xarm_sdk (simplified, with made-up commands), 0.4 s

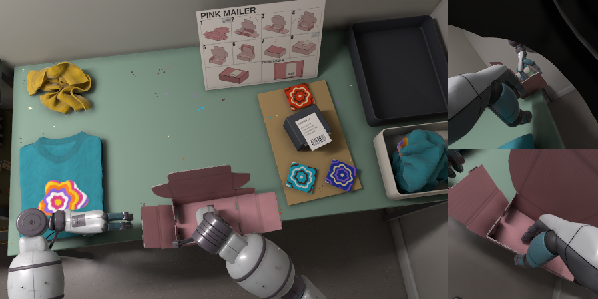R 671 11 828, -42 -1 -91, 91 -1 -42, 55, tips 28 39 154, 29 106 159, 5 122 154. L 741 283 845, 0 -56 -83, -1 83 -56, 45, tips 22 -25 153, 30 -91 155, 6 -91 155. Base. Camera 557 -27 2106, 30 -4 -95, -13 -99 0
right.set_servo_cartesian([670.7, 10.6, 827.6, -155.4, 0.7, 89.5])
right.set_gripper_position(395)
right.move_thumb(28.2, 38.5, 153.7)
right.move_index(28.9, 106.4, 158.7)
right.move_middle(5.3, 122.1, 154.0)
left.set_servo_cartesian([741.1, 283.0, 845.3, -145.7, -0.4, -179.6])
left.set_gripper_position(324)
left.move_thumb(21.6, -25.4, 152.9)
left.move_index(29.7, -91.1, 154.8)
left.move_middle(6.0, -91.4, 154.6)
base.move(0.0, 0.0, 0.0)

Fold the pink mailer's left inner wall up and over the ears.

right.set_servo_cartesian([666.8, 11.5, 820.3, -152.6, 0.2, 89.7])
right.set_gripper_position(288)
right.move_thumb(28.3, 42.0, 153.0)
right.move_index(28.9, 106.6, 158.7)
right.move_middle(5.5, 121.1, 155.7)
left.set_servo_cartesian([742.8, 248.4, 828.4, -142.9, -0.7, -179.6])
left.set_gripper_position(325)
left.move_thumb(21.7, -25.2, 152.9)
left.move_index(29.7, -90.8, 154.2)
left.move_middle(6.0, -91.6, 154.0)
